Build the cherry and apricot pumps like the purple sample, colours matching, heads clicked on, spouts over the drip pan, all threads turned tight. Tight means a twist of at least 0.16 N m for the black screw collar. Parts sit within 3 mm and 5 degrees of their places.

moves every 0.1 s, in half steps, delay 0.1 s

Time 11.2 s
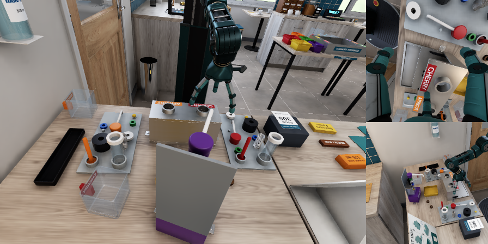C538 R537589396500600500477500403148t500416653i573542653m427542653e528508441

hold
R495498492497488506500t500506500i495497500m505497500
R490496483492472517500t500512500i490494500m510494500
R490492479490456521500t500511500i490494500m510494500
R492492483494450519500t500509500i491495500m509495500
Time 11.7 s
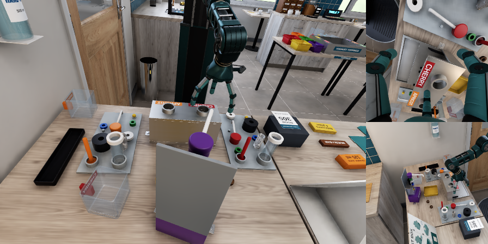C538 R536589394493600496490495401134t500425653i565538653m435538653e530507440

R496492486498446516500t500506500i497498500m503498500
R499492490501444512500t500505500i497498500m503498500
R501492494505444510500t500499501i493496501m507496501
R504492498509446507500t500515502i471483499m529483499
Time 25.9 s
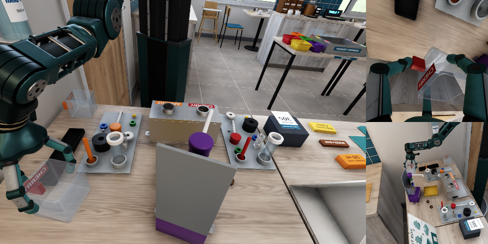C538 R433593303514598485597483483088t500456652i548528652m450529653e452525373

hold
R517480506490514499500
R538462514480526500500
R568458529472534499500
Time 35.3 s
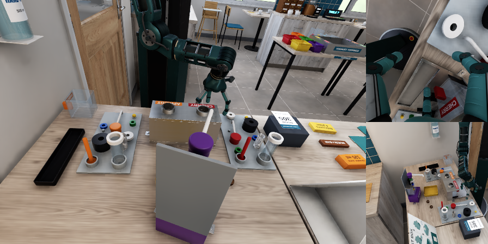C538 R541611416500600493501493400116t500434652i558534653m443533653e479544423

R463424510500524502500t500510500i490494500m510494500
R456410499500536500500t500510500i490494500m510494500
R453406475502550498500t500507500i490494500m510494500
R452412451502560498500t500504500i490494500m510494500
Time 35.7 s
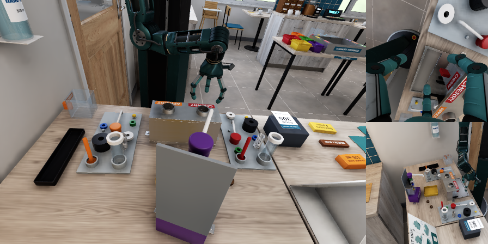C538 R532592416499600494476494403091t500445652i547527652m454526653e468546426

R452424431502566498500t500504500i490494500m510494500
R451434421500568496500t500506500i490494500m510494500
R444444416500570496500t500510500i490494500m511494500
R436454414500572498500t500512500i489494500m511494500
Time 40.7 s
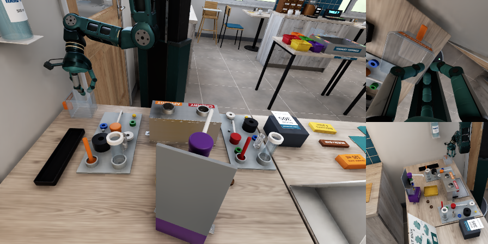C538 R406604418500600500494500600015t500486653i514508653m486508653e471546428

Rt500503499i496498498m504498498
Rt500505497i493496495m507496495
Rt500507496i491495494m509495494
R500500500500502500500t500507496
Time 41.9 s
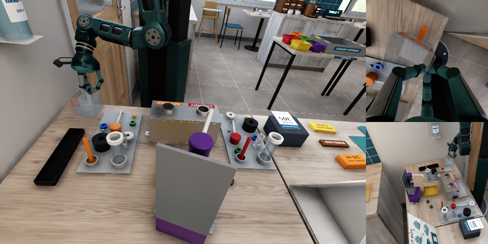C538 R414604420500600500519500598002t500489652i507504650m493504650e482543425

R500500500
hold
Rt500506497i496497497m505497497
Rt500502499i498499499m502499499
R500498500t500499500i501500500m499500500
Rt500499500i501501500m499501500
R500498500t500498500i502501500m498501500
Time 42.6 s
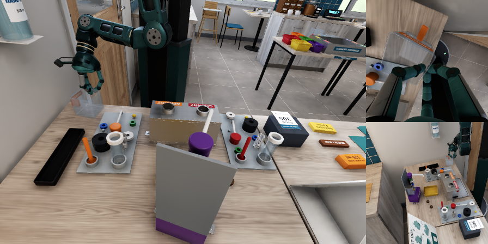C538 R414604420500600500519500598004t500488652i508504650m492505650e482543425

R500498500t500498500i502501500m498501500
R500494500t500494500i506503501m494503501
R500482500t500491500i510506501m490506501
R500470500t500492500i510506501m490506501
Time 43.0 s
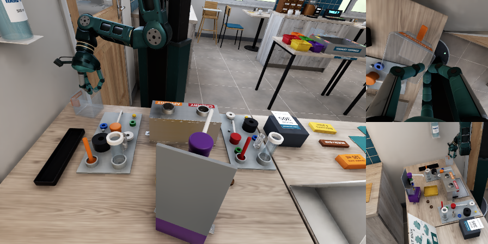C538 R414603420500600500519500598010t500484652i510506650m489506651e482543425

R500466500t500495500i507504501m493504501
R500468500i504502501
R500480500
hold
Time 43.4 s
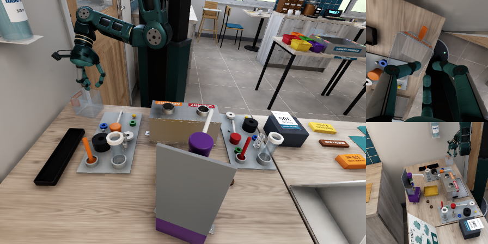C538 R414597420500600500519500598030t500476652i520511652m480512652e482543425

hold
hold
R487488489503480506500t500494500i506503500m494503500
R474476479507460509500t500488500i511506500m489506500
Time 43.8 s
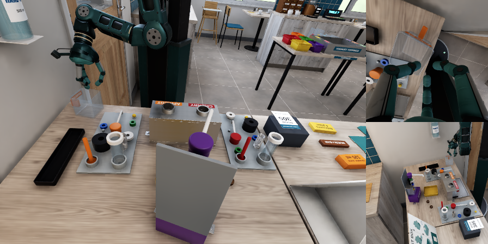C538 R414596420500600500518500598031t500476652i521512652m480512652e482543425

R460482468507444513500t500484500i514508500m485508500
R454496465508440515500t500483500i516509500m484509500
R454504465506442515500t500482500i516509500m484509500
R460506468504450514500t500482500i516510500m484509500
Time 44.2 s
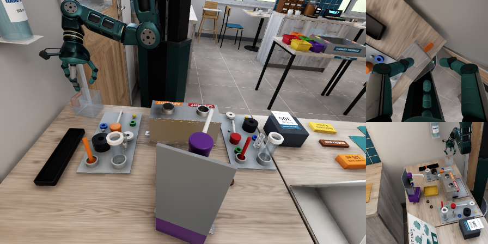C538 R404593413487599504474493596074t500454652i539522652m461522652e472546430

R478506480501470510500t500482500i516510500m484509500
Rt500485500i514508500m486508500
Rt500491500
hold
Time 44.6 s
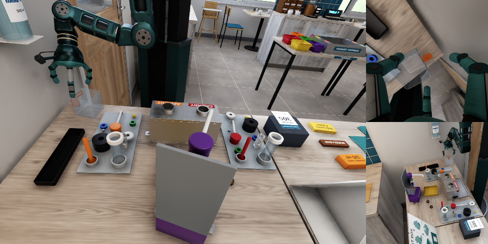C538 R401594411482598502462491592111t500436653i555532653m445532652e469546430

hold
hold
R500516500
R500534500
R500548500
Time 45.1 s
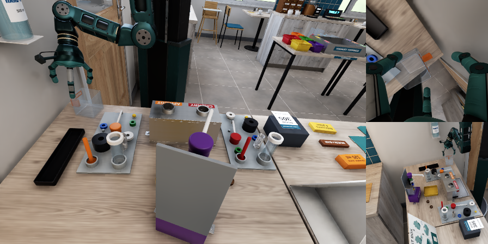C538 R401595411482598502462491592116t500434653i557533652m443533652e469546430

R500554500
R500562500
R500566500
R500556500
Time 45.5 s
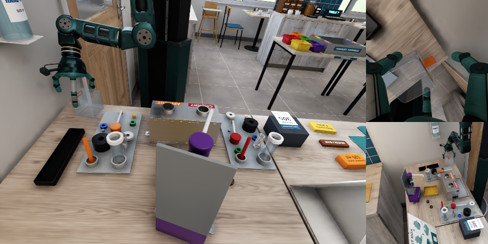C538 R401606411483598502462491592116t500434653i557533652m443533652e470546430

R502542500
R500522500
R500508500
hold
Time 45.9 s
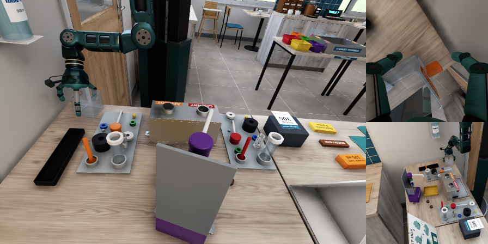C538 R401615411483598502462491592116t500434653i557533652m443533652e469546430

hold
Rt500507500i495497500m505497500
Rt500512500i490494500m510494500
Rt500512500i489494500m511494500
Ri489494500m511494500
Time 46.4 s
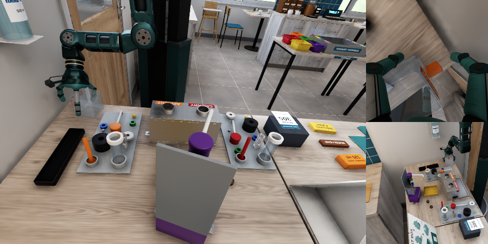C538 R401616411483598502462491592105t500440653i553531652m447531652e469546430

Rt500493500i489494500m499500500
Rt500496500i498499500m503498500
Rt500503500i494497499m510494500
Rt500512500i489494498m517490499
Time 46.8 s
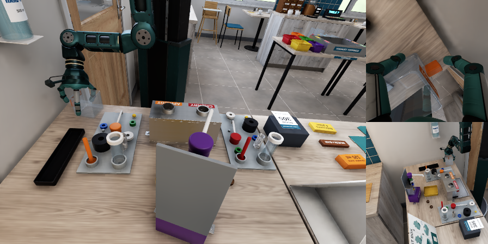C538 R401615411483598502462491592094t500439653i542524652m451528652e469546430

R500490500t500513500i487492498m518490498
R500470500t500518499i485492497m521488496
R500450500t500518498i490494498m521488496
R500434500i491495498
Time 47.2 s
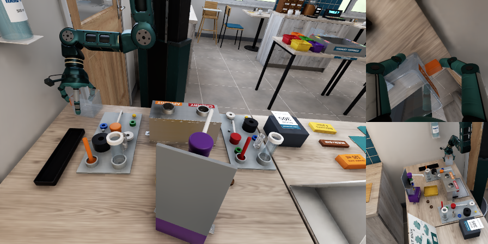C538 R401613411482598502462491592084t500441653i533519651m454527653e470546430

R500442500m521487496
hold
hold
hold
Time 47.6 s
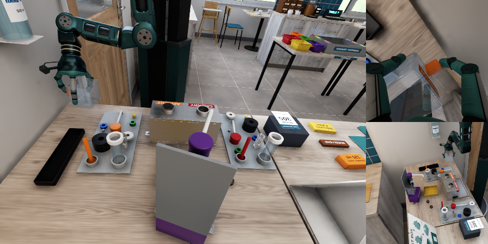C538 R401603411482598502462491592083t500442652i533519651m454527653e470546430

hold
hold
B494500504
Rt500517499m521486496 B483500510
Rm521486496 B470500518
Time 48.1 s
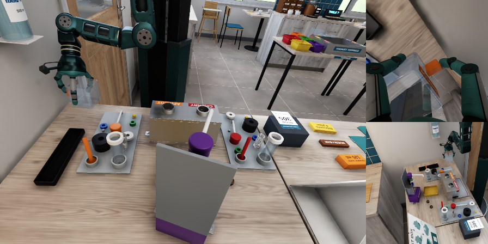C538 R401603411482598502462491592083t500442652i533519651m454527653e470546431

Rm521486496 B459499523
Rm521486496 B449499529
Rm521486496 B441498534
R502498502m521486496 B435498538
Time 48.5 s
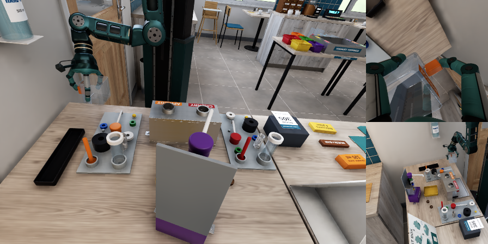C538 R411603420482598501456491589083t500442652i533519651m454527653e479546445

Rm520486496 B433498540
Rm520486496 B432498540
Rm520486496 B434498541
R500500500500498498500m520485496 B438498539
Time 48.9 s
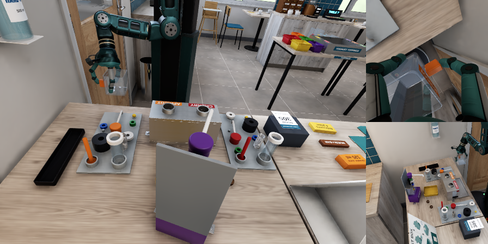C538 R428603441482598499445491583083t500442652i533519651m454527653e493546477

Rm520485496 B444498534
Rm520485496 B453499529
Rm520485496 B463499522
R498500496m520485496 B476499515
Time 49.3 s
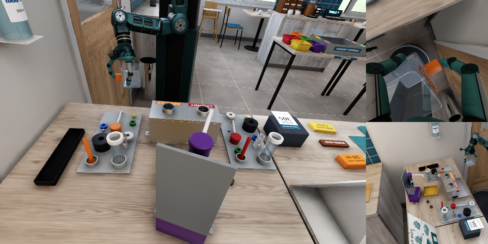C538 R438603456483598497437492577083t500442652i533519651m454527653e498546494

Rm520485496 B488500507
Ri492494498m520485496
R497502494i492494498m520485496
Ri492494498m520484496
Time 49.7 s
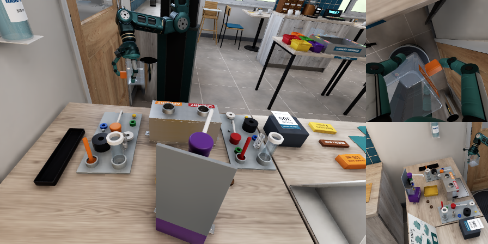C538 R441603461483599496435492576083t500442652i533519651m454527653e500546500

R500500502500502500500i492494498m520484496
Ri492494498m520484496
Ri492494498m519484496
Ri492494498m519484496
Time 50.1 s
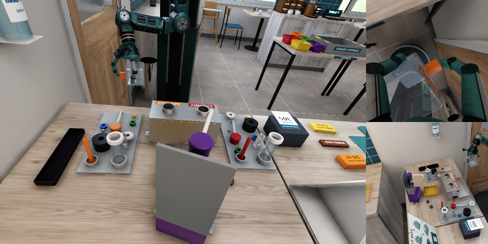C538 R440603461483599497436492576083t500442652i533519651m454527653e500546500

Ri492494498m519484496
Ri492494498m519484496
Ri492494498m519484496
R506500499498490504500i492494498m519484496
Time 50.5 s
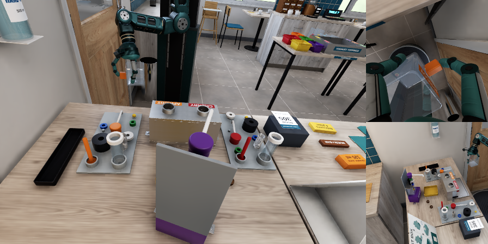C538 R440603460483599497436491576083t500442652i533519651m454527653e500546500

R519500492492456515500i492494498m519484496
R532502482487424524500i492494498m519484496
R540504478487406528500i492494498m519483496
R542506475491404525500i492494498m519483496
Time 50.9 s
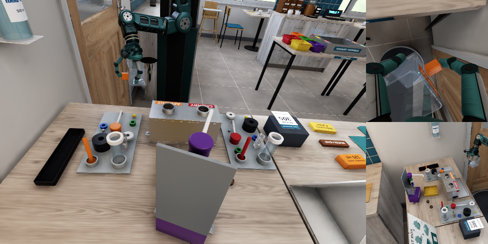C538 R444603459476596486418488556083t500442652i533519651m454527653e504545502

R541504473495404525500i492494498m519483496
R539504474499404526500i492494498m519483496
R539504474501402526500i492494498m519483496
R539504474503404526500i493494498m519483496
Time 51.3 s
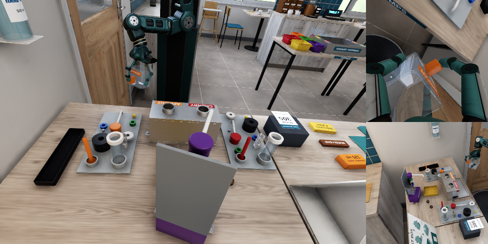C538 R452604453476590465405471493083t500442652i533519651m454527653e506545506

R539502474505404526500i493495498m519483496
R539502474509404525500i493495498m519483496
R537502472511404525500i493495498m519483496
R537504472513404523500i493495498m519483496
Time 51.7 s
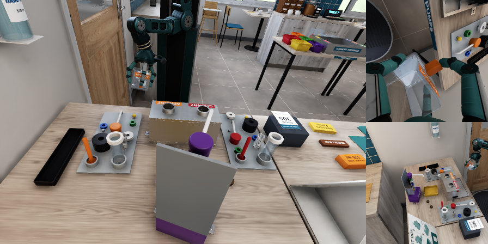C538 R461605447488588455438457434083t500442652i533519651m454527653e503545509

R537504472513404525500i493495498m519483496
R537502472511404525500i493495498m519483496
R539502470513404523500i493495498m519483496
R539502470517404522500i493495498m519483496
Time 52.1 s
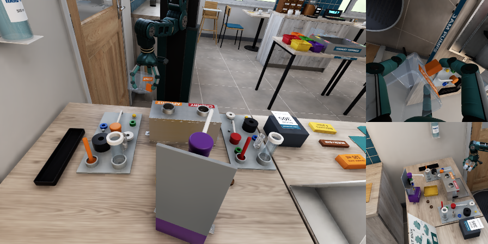C538 R469606441502591459503459409083t500442652i533519651m454527653e496545508

R539502470518404520500i493495498m519483495
R539502470520406518500i493495498m519483495
R541504469520406518500i493495498m518483496
R543504469520404516500i493495498m518483496
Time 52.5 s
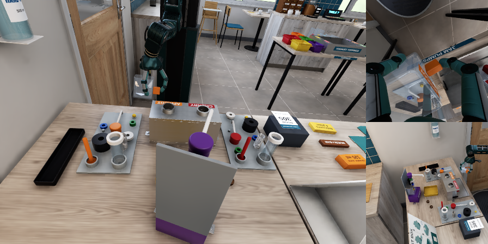C538 R478607435512597479572477435083t500442652i533519651m454527652e491546500

R545502469520402514500i494495498m518483496
R545502469519402512500i494495498m518482496
R545504469517404510500i494495498m518482496
R545504469517404508500i494495498m518482496
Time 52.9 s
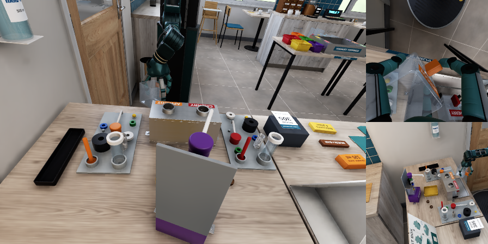C538 R486608429509600499599490487083t500442652i533519651m454527652e491546493

R543504469519406506500i494495498m518482496
R536502476519418504500i494495499m518482496
R521500486510452501500i494495499m518482496
Ri494495499m518482496
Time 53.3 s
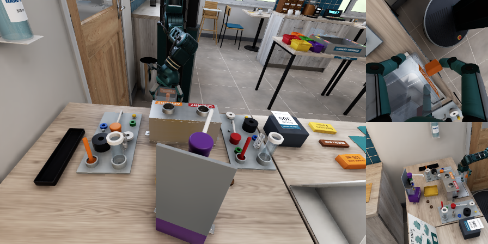C538 R494609424499599516586492550083t500442652i533519651m454527652e493546487

Ri494495498m518482496
Ri494495498m518482496
Ri494495498m518482496
R500500500i494495499m518482496
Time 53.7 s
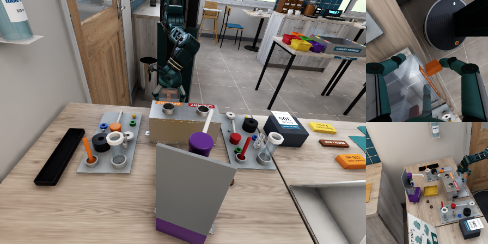C538 R495609423499598517583491556083t500442652i533519651m454527652e493546487

R503508492500504498500i494495499m518482496
R506520483502508496500i494495499m518482496
R507518473i494495498m518482495
R502510468i494495498m518482496
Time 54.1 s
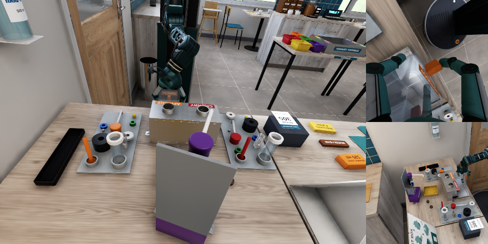C538 R496611422501598518584490553083t500442652i533519651m454527652e494546484

R502502462i495495498m518482496
R502500462i495495499m518482496
R500502466498502500500i495495499m518482496
R499504472i495495499m518482496
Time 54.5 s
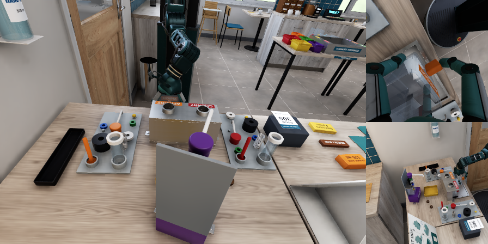C538 R496612414501598518584489552083t500442652i533519651m454527652e495544477

R500502480i495495499m518482496
Rt499517499i495495498m518482496
Rt499517499i495495498m518482496
Rt499517499i495495498m518482495
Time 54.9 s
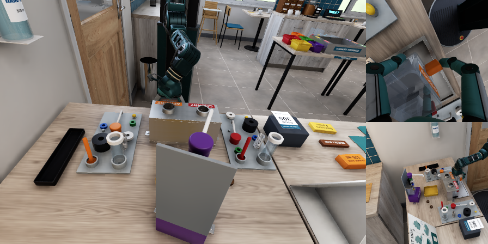C538 R496613410501598517585490552083t500442652i533519651m454527652e496543472

Rt499516500i495495499m518486497
R500502502t500507500i498498499m507492499
Rt500499500i501500500m500500501
R500504500m499501500
R500502500t500499500i502501500m499501500
Rt500498500i502501500m499501500
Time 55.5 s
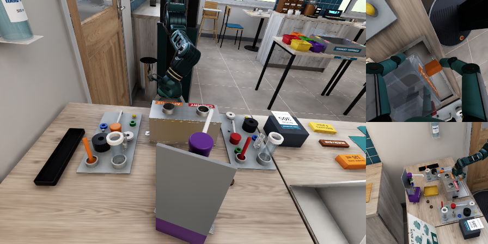C538 R496613410501598517585490552087t500440652i534520651m452528653e496543473

Rt500496500i504502500m497502500
R497498512t500491500i514508501m492505500
R493496529496500500500t500489500i521512502m490506500
R489494545490498501500t500494500i518511501m494504500
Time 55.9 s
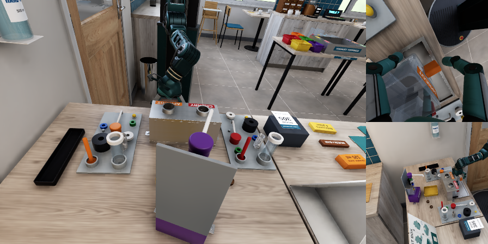C538 R496613412501598517585490552102t500433652i542525652m447531653e496543473

R486492558486498500500t500499500
R479492563484498500500t500503500
R468496560482500500500t500504500i502501500
R460500553480500500500t500504500
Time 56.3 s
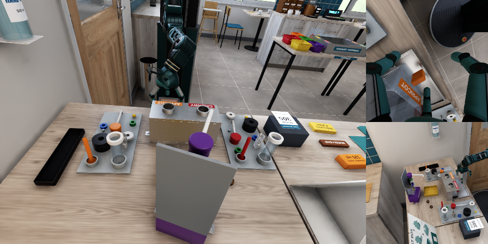C538 R492611423501600507584496554118t500431652i557533652m442533653e492546490

R455500547482500500500t500502500
R456500535486498502500
R458500519490498501500
R470502505494500501500
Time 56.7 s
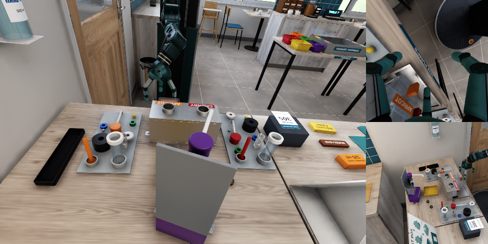C538 R483611431500600495584502554117t500433652i558533653m442533653e489546507

hold
hold
hold
R499498490
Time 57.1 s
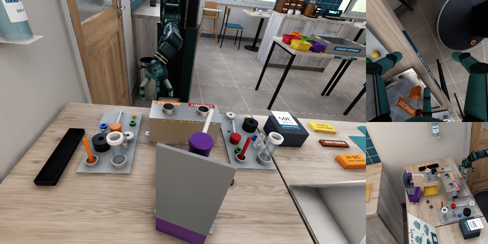C538 R481611431500600493584503554117t500433652i558533653m442533653e490545510

R498498478
R498500468
R500500464
R501500456
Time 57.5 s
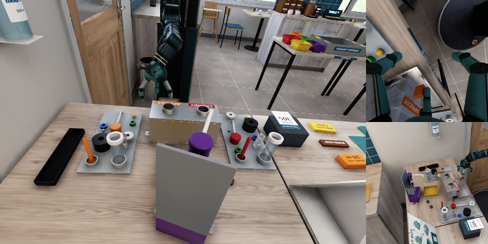C538 R480611426500600493584503554117t500433652i558533653m442533653e490546505

R500500448
R502500443
R502498443
R502498447
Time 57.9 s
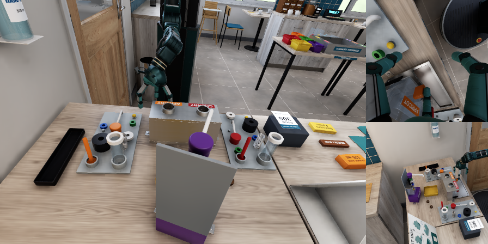C538 R481611416500600493584503554117t500433652i558533653m442533653e491546496

R501500456
R501500476
R500500498
R500498516
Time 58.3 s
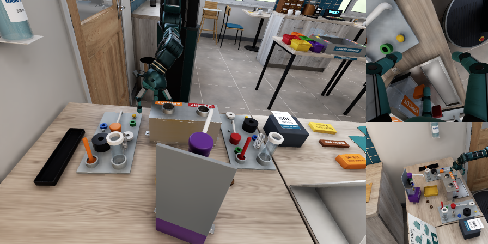C538 R481611409500600494584503554115t500433652i558533653m444532653e491546488

R500500532
R499500528
R500500514
hold
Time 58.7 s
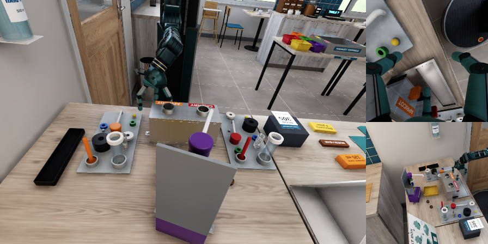C538 R481611414500600493584503554116t500433652i558533653m443533653e491546493

hold
R484490504502508500500t500503500i498499500m502499500
R465476510502518500500t500508500i493496500m507496500
R445460516504528500500t500512500i490494500m510494500
